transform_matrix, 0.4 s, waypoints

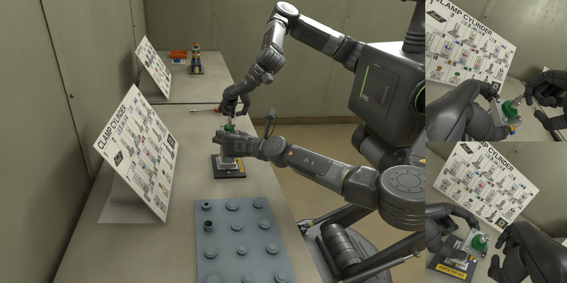R 525 -68 184, 0 0 -100, 99 -12 0, 4, tips 17 33 106, 18 61 108, 7 43 72, -10 41 64, -22 39 58. L 543 -10 146, 0 -94 -34, -100 0 1, 52, tips 15 -14 124, 24 -80 125, 6 -81 125, -10 -43 56, -22 -42 51. Base. Camera 682 778 614, -9 -85 -53, -100 9 2
right matrix: 0.118 0.993 -0.001 0.525 0.993 -0.118 0.000 -0.068 0.000 -0.001 -1.000 0.184; gripper: 0.004; thumb: 0.017 0.033 0.106; index: 0.018 0.061 0.108; middle: 0.007 0.043 0.072; ring: -0.010 0.041 0.064; little: -0.022 0.039 0.058
left matrix: 0.006 -1.000 -0.002 0.543 -0.344 -0.001 -0.939 -0.010 0.939 0.006 -0.344 0.146; gripper: 0.052; thumb: 0.015 -0.014 0.124; index: 0.024 -0.080 0.125; middle: 0.006 -0.081 0.125; ring: -0.010 -0.043 0.056; little: -0.022 -0.042 0.051
base: 0.000 0.000 0.000

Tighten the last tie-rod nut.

right matrix: -0.187 0.982 0.001 0.534 0.982 0.187 0.005 -0.069 0.004 0.002 -1.000 0.191; middle: 0.007 0.043 0.074; ring: -0.010 0.040 0.066; little: -0.021 0.039 0.059
left matrix: 0.006 -1.000 -0.002 0.543 -0.344 0.000 -0.939 -0.011 0.939 0.006 -0.344 0.146; gripper: 0.037; thumb: 0.018 -0.050 0.114; index: 0.022 -0.061 0.122; middle: 0.006 -0.062 0.120; little: -0.021 -0.041 0.051
